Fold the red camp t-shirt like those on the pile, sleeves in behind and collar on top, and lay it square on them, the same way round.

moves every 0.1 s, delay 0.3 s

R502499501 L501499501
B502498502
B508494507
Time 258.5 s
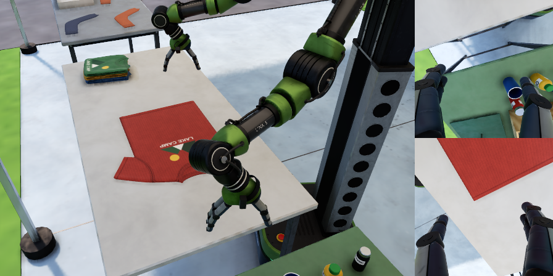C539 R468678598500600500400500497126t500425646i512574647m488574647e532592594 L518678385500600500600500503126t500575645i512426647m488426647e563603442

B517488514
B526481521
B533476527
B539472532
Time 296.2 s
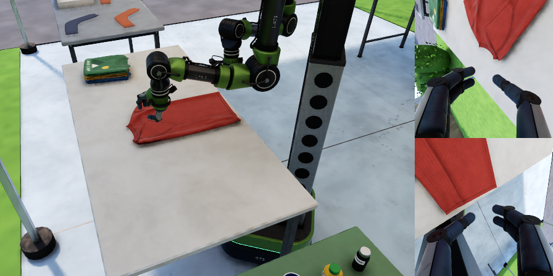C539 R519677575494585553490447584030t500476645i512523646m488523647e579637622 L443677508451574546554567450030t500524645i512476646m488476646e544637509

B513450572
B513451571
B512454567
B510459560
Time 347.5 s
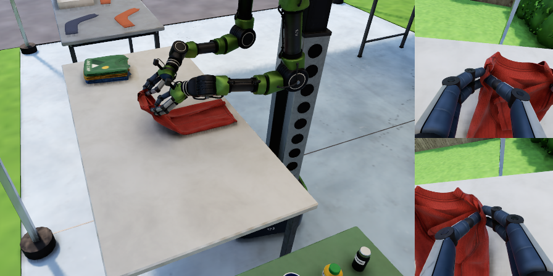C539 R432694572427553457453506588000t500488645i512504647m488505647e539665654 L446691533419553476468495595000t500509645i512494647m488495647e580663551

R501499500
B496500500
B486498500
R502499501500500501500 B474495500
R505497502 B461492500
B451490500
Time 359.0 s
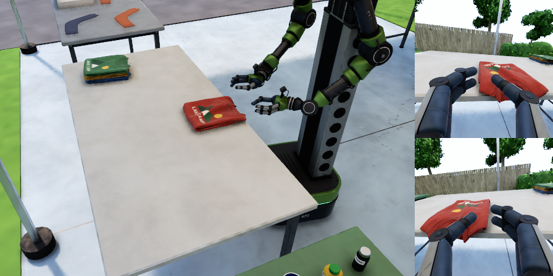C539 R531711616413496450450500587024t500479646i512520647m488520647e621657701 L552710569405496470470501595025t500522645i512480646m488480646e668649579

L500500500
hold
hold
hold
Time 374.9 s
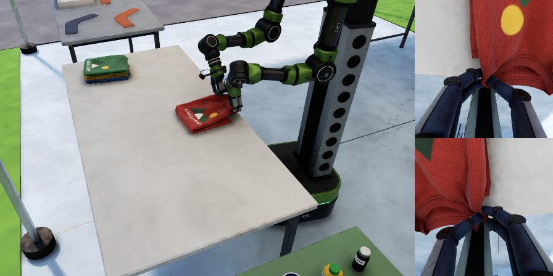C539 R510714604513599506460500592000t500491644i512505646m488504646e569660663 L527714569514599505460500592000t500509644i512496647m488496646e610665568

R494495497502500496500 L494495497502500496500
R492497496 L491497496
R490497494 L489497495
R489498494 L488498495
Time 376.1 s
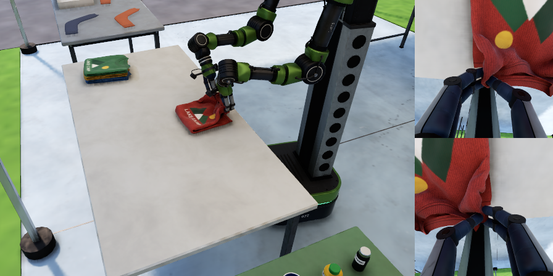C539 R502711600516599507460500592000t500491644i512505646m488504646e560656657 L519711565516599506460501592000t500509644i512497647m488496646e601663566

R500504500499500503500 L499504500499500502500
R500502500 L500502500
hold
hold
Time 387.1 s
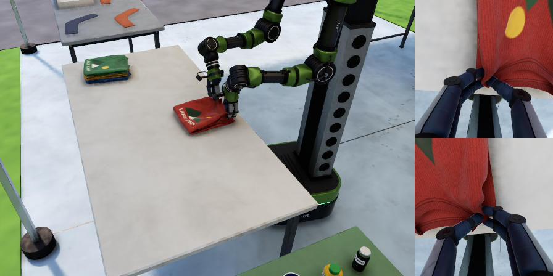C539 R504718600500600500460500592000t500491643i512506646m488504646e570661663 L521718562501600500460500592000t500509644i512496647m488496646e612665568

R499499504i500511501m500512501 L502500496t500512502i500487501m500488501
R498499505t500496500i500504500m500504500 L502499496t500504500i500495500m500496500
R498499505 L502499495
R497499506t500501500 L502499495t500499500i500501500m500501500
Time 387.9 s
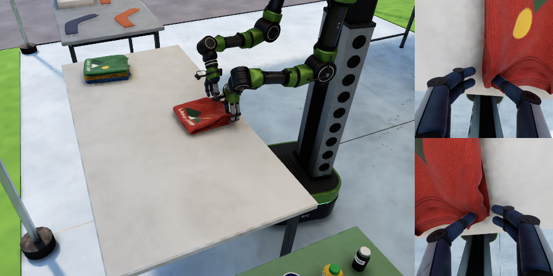C539 R503718603500600500460500592029t500476645i512522646m488522646e570661664 L522718559500600500460500592029t500524645i512477646m488478646e612665568

R495496509 L503497490
R495496509 L503496491
R496495508 L503495492
R498493507 L503493493
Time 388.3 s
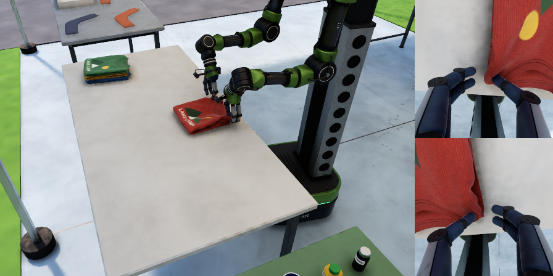C539 R501717606500600500460500592028t500477646i512522646m488522646e569661664 L523717555500600500460500592028t500523645i512478646m488478646e612665568

R499491506 L504491494
R500488506 L504487495
R501484506 L505484497
R501481505 L505481498
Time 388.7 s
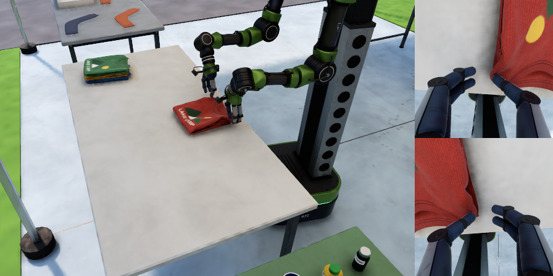C539 R499715609500600500460500592028t500477646i512522646m488522646e569661665 L524716553500600500460500592028t500523645i512478646m488478646e612665568

R502481504 L505481498
R502482503 L504482499
R503484503 L504484499
R503488503 L503487500
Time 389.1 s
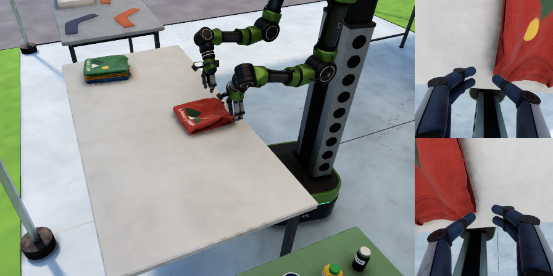C539 R499709611500600500460500592028t500477646i512522646m488522646e569661665 L526709551500600500460500592028t500523645i512478646m488478646e612665568

R502491502 L503490500
hold
R501497500
hold
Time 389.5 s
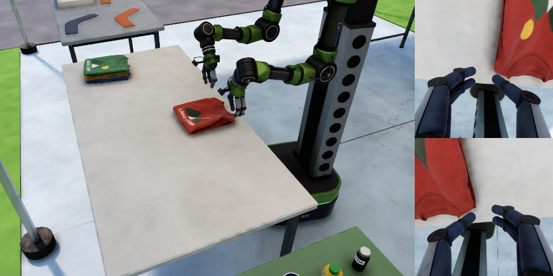C539 R500705611500600500460500592028t500477646i512522646m488522646e570661666 L527704551500600500460500592028t500523645i512478646m488478646e612665568

hold
R501499501
Rt500496500i500505500m500504500 Lt500505500i500496500m500495500
R499500500499500500500t500487500i500513500m500513500 L499500500501500501500t500513500i500487500m500487500
R498501498498500499500t500485500i500515500m500515500 L497500500502500501500t500515500i500485500m500485500
R496501495496500499500i500512500 L495501499504500502500m500488500
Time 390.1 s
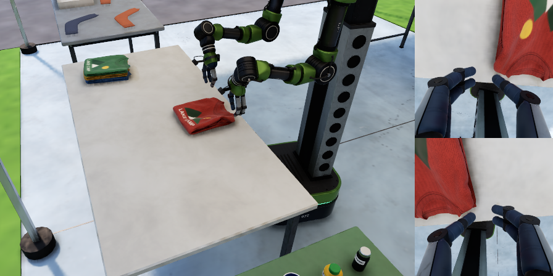C539 R500704611500600500460500592028t500477646i512522646m488522646e569661666 L527704551500600500460500592028t500523645i512478646m488478646e612665568

R494502493495500498500 L492502499505500503500
R492504491493500497500m500503500 L490504498508500504500
R491505490492500497500 L488505498509500504500
R491505490491500496500 L488505498510500504500
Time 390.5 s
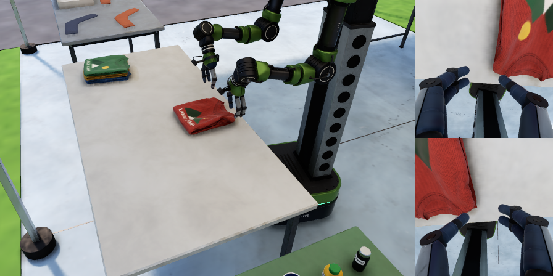C539 R499704610501600497460503592056t500462646i512536646m488536646e568661665 L525704551498600503460496592056t500538645i512464647m488464647e611665567

R491506490490500496500 L488505499511500505500
R491506490490500496500 L489505500511500505500
R492506490490500497500 L489505500511500505500
R493506490491500497500 L490505500510500505500
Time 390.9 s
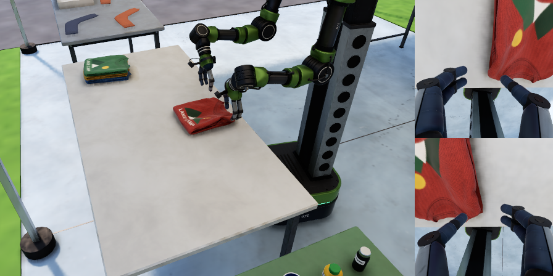C539 R496706607505599489461512591059t500461646i512538646m488538646e565660665 L521706550494599513461486591059t500539645i512463646m488462646e608664565

R494506491491500497500 L491505501510500505500
R495507492491500496500 L492506501510500505500
R496507492491500496500 L492505501510500504500
R497507492492500497500 L494506502510501504500
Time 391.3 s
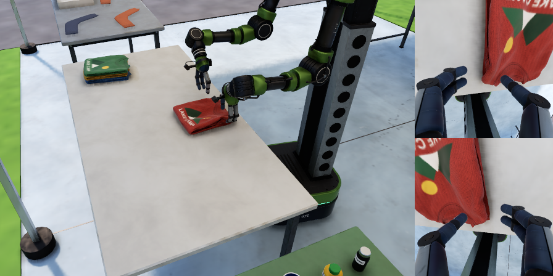C539 R493709602510597476461526589059t500461646i512538646m488538646e560658664 L517708550488595528462470588059t500539645i512463646m488462646e605664562

R498508493492500497500 L495506503510500504500
R499509493493501497500 L496506504510500505500
R499510492493501497500 L496506504509500505500
R500511492494500498500 L496506504509500504500
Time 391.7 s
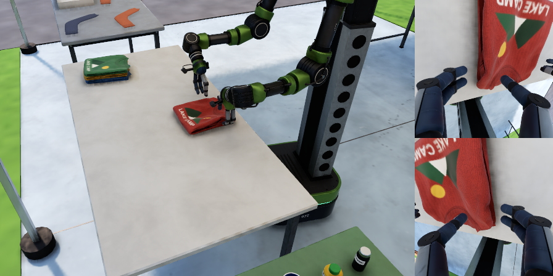C539 R491712599515593467463537585059t500461646i512538646m488538646e556656663 L514710551483590539465457583059t500539645i512463646m488462646e602663560

R500511492494500498500 L496507504508500503500
R500509494495500498500 L496506504507500503500
R500507495495500498500 L497505505506500503500
R501504497 L497503507506500503500
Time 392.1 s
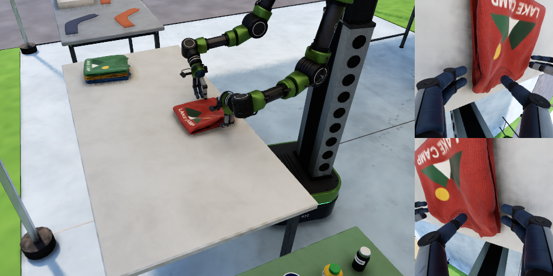C539 R491715596518589459464545582059t500461646i512538646m488538646e553655662 L512713552478584550467446577059t500539645i512463646m488462646e600663558

R501502499497500500500 L498502509505500502500
L497500511
R501500501499500500500 L496500513502500501500
L495499515
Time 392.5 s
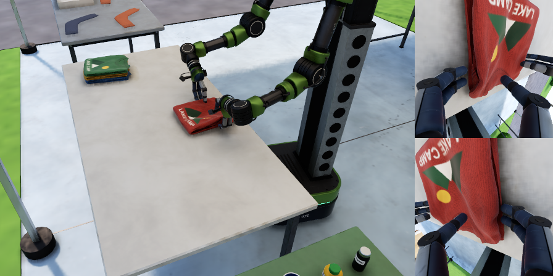C539 R490718593520587454465550580059t500461646i512538646m488538646e551653662 L510714554476579556469439573059t500539645i512463646m488462646e599662558

L495499516
R501499500501500500500 L494499516
L494499516499500500500
L495499515
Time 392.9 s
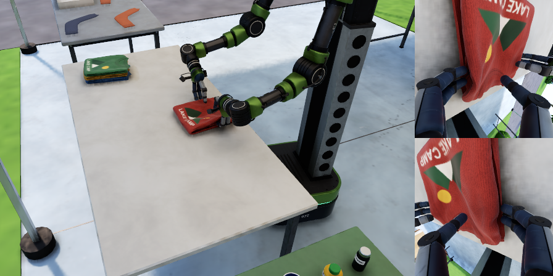C539 R491718593520586453465551579059t500461646i512538646m488538646e551653662 L508715559475577558470437571059t500539645i512463646m488462646e599662559

R501499501 L495499514499500500500
L496499512499500500500
L497499510
L498500507499499500500
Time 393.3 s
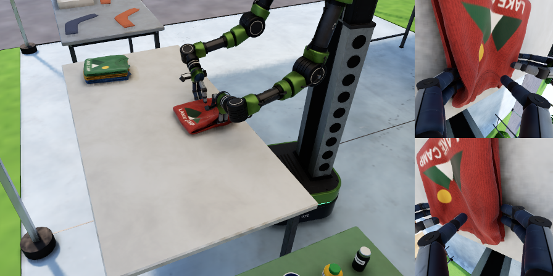C539 R491718593520587454465550579059t500461646i512538646m488538646e551653662 L506715564475578558470437572059t500539645i512463646m488462646e599663560

hold
hold
L501499500500500500500
L502499498
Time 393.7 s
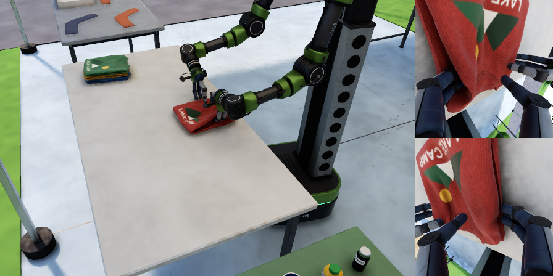C539 R491718593520587454465550579059t500461646i512538646m488538646e551653662 L505715567475579557469438572059t500539645i512463646m488462646e599663561

L503499496
L504499493
L505499491
L506498488
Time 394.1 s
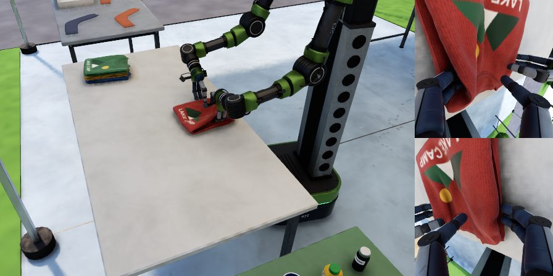C539 R491718593520587454465550579059t500461646i512538646m488538646e551653662 L505715567475579556469438572059t500539645i512463646m488462646e600663561

L507498486
L508498483
L508499482
L508499482
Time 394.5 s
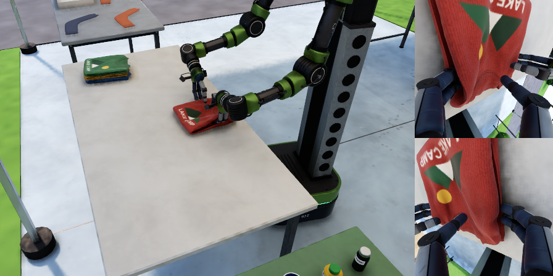C539 R491718593520587454465550579059t500461646i512538646m488538646e551653662 L506714563475579556469438572059t500539645i512463646m488462646e600663560

L508499484
L506499487
L505499491
L503499495
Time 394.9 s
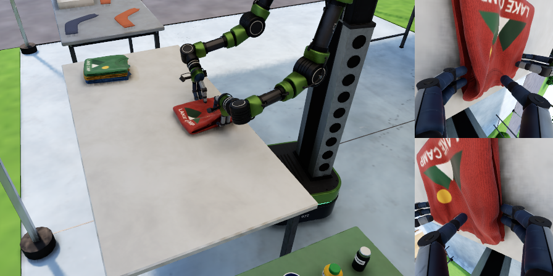C539 R491718593520587454465550579059t500461646i512538646m488538646e551653662 L509714557475579557469438572059t500539645i512463646m488462646e600663559

hold
hold
hold
R500496501502500501500t500508500i500492500m500492500 L501495500497500499500t500492500i500508500m500508500
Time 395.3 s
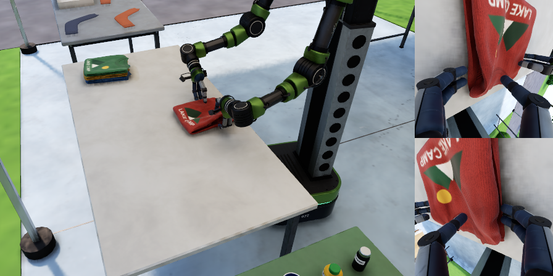C539 R491718593520587454465550579059t500461646i512538646m488538646e551653662 L510714554475579556469438572059t500539645i512463646m488462646e599662557

R500492502504500502500t500512500i500488500m500488500 L501490500494500498500t500488500i500512500m500512500
R500486503507500503500t500512500i500488500m500488500 L501483499490500496500t500488500i500512500m500512500
R500482504509500504500t500504500i500496500m500496500 L501479499487500494500t500496500i500503500m500504500
R501482503511500505500t500509498i500494499m500493499 L500479500485500493500t500492498i500506499m500507499
R501485502512500505500t500504500i500497500m500497500 L500484501484500493500t500497500i500503500m500503500
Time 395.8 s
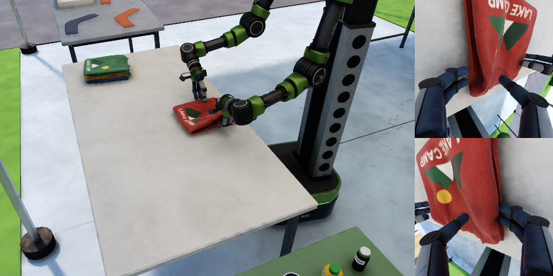C539 R490717594519588457465547581044t500469646i512530647m488530647e553654662 L510712553477582553468442575044t500531645i512470647m488470647e600663559

R502490500512500505500i500495500m500495500 L499490503484500493500t500492498i500506499m500506499
R502494499512500505500t500506498i500495499m500495499 L498495505484500493500t500482494i500515496m500514496
R504497497512500505500t500517493i500486496m500486496 L496498509485500494500t500497500i500503500m500503500
R504498495512500505500t500504499i500498499m500498499 L495500512486500494500t500491497i500508498m500509498
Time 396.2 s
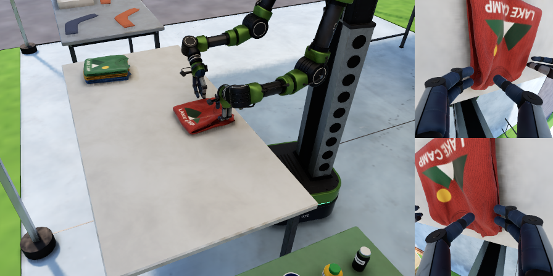C539 R490711595513594469463534586030t500477645i512524646m488524646e555655661 L511706553484592537464460584031t500524645i512476646m488476646e601663561

R505499494511500505500t500495502i500502501m500503501 L494501514487500495500t500510504i500494502m500494502
R505498494510500505500 L494501513488500495500
R505498495509500504500i500504502m500504502 L495502511490500496500
R504499496508500504500t500497501 L496502509491500496500i500497501m500497501
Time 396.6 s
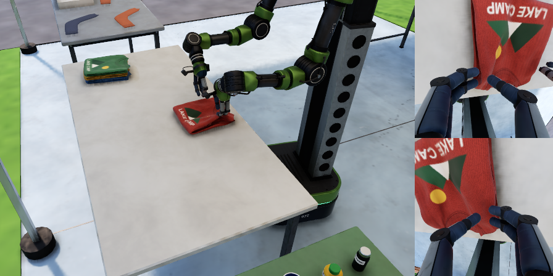C539 R491710594508598482461520590011t500488641i512516644m488515644e557655659 L509706555491597522462477589015t500515643i512483645m488483645e600663562

R503500497506500503500 L498504506492500497500
R502502498505500502500 L499505504494500498500
R502504499504500502500 L500508503496500499500
R502507499 L500510502497500499500
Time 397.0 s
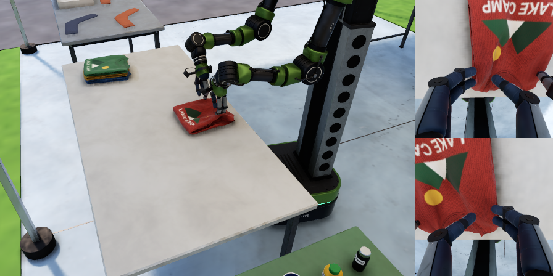C539 R492710592503600493461507592027t500478645i512522647m488522647e558655657 L507707558497600508461491591027t500523645i512479646m488478646e598663564

R502510499 L501513501498500499500
R502512500 L501514501
R501513500501500500500 L501516501499500500500
R501513500 L501516501
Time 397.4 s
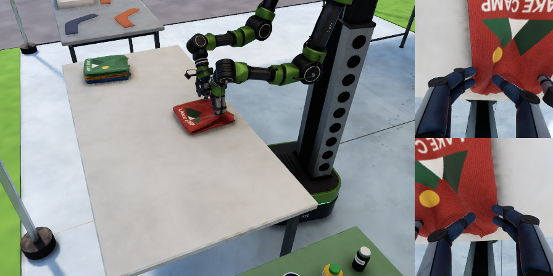C539 R493712592500600499460501592028t500477645i512522647m488522647e558655655 L507710559499600502461498592028t500523645i512478647m488478647e598663564

R501512500 L501515501
R501511501 L501514501
R501510501 L500512501499500500500
R501509501 L500510501
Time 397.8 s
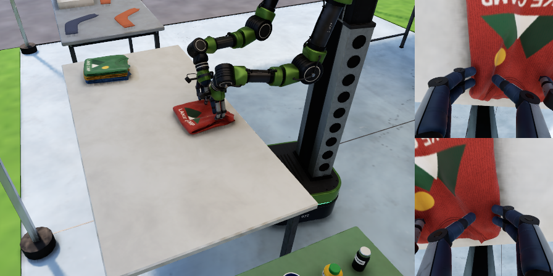C539 R493717591500600500460500592028t500477645i512522647m488522647e558655655 L507716559500600501461499592028t500523645i512478647m488478647e598663565

R501507500 L500507501
R501505500 L501506500
hold
hold
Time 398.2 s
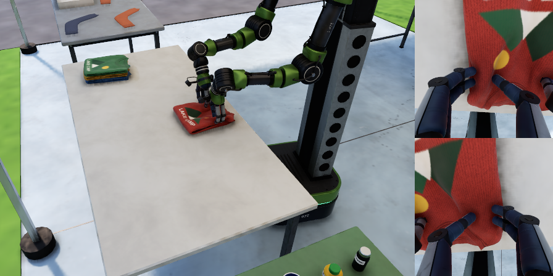C539 R493720591500600500460500592028t500477645i512522647m488522647e558655655 L507720559500600500461500592028t500523645i512478646m488478647e598663565

R501501501
hold
hold
hold
R503501502 L503500502
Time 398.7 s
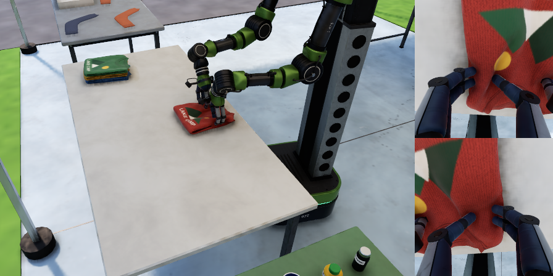C539 R493721591500600500460500592028t500477645i512522647m488522647e558655654 L507722559500600500461500592028t500523645i512478646m488478647e598663565

R506501503 L505500503
R510501505 L510500505
R514500506m500500499 L513499506
R518501508 L517499507
R519501508 L518499508
R520501508 L519500508
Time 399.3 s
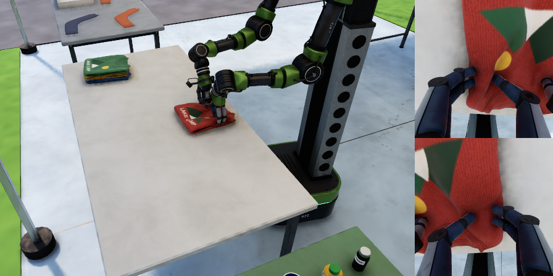C539 R494722592500600500460500592028t500477645i512522647m488522647e559656655 L508722560500600500460500592028t500523645i512478646m488478647e599663565

R519500508 L518500508
R520501509m500501501 L518500508
R520501509i500501500 L518500508
R520501509 L519500508
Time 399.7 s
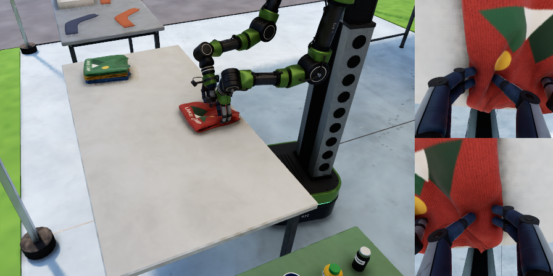C539 R500721594500600499460500592027t500477645i512522647m488522646e565658658 L514722563500600500461500592028t500523645i512478647m488478647e605664567

R520501508 L519500508
R519501508 L519499508
R519501508 L518500508
R518501508 L516500507
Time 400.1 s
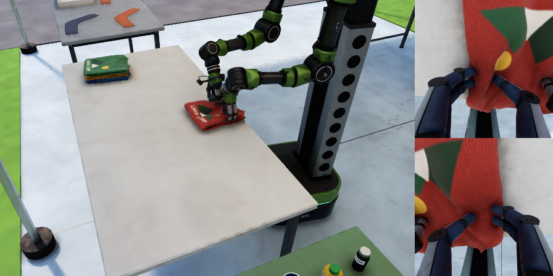C539 R506722597500600500460500592028t500477645i512522646m488522646e571661662 L520722565500600500460500592028t500523645i512478646m488478647e612665569

R516501507 L515500506
R513501506 L511500505
R509500504t500499500 L509499504
R506496503m500500501 L505495502
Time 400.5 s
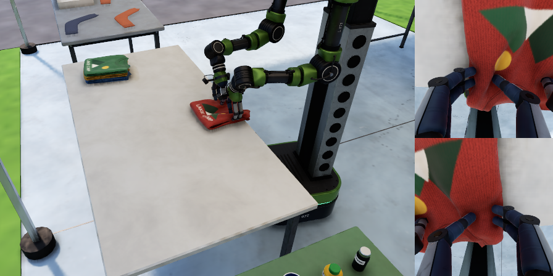C539 R512722600500600500460500592028t500477645i512522646m488522646e576662666 L527722568500600500461500592028t500523645i512478646m488478647e618665570

R504492502 L503491500t500501500
R502486502 L501486500
R500482502 L501481499t500501500
R500479502t500501500m500499499 L501479499t500499500
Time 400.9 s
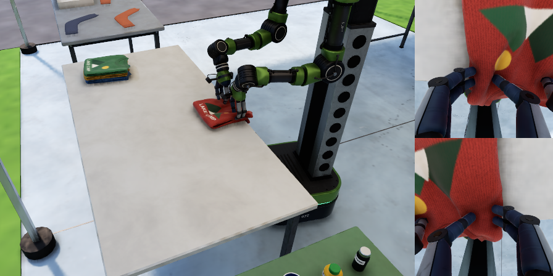C539 R516721601500600500460500592029t500476645i512522646m488522647e579663668 L530721569500600500460500592028t500523645i512478647m488478647e622665571

R500478502 L501478499t500499500
R500478501m500500499 L501478499
R500478501 L501479499
R500481501 L501482500
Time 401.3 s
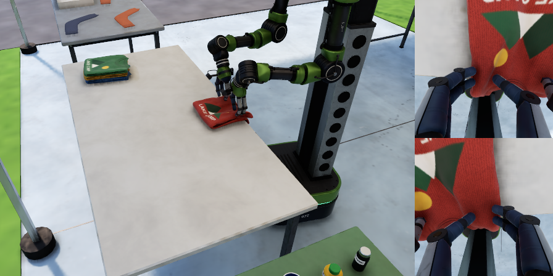C539 R516716602500600500460500592029t500476645i512522646m488522647e579663668 L530716569500600500461500592029t500524646i512478647m488478647e621665571

R500486501 L501486500
R501492501
L501496500
hold
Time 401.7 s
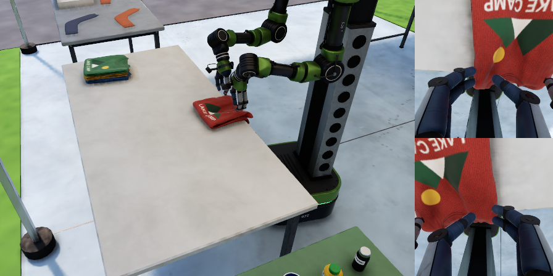C539 R515708602500600499460500592028t500477645i512522646m488522646e579663667 L530708568500600500460500592028t500523645i512478647m488478647e621665571

hold
hold
hold
hold
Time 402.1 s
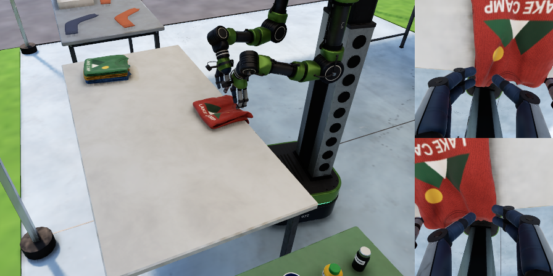C539 R515706602500600500460500592028t500477645i512522646m488522646e578663667 L530706568500600500461500592028t500523645i512478647m488478647e620665570

B494499501
B481497504
B466494508
B454492510
B449491510
B451492510
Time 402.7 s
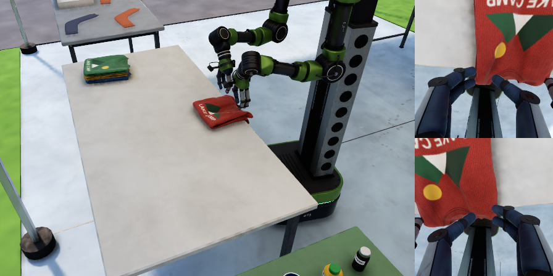C539 R519707603501600500460500591028t500477645i512522646m488522646e582663668 L534707569501600500460500592028t500523645i512478647m488478647e624665572

B460493509
L495502499500500499500 B475496506
hold
hold
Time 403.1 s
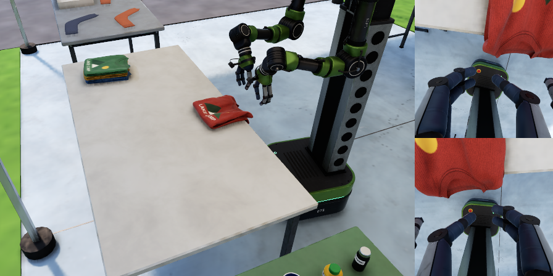C539 R543706609500600499457500590028t500477645i512522646m488522646e600663675 L559706576499600500457500590028t500523645i512478647m488478647e646665580

L496502498
hold
R504498502
hold
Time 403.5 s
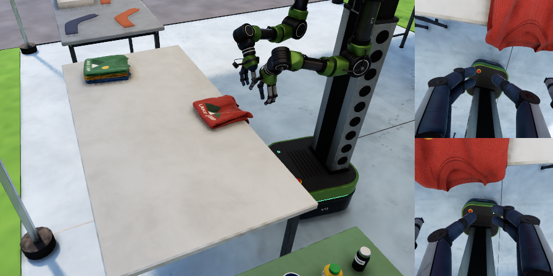C539 R545707609500600500456500590028t500477645i512522646m488522646e605663677 L561706576500600500456500590028t500523645i512478647m488478647e651665582

hold
hold
hold
hold
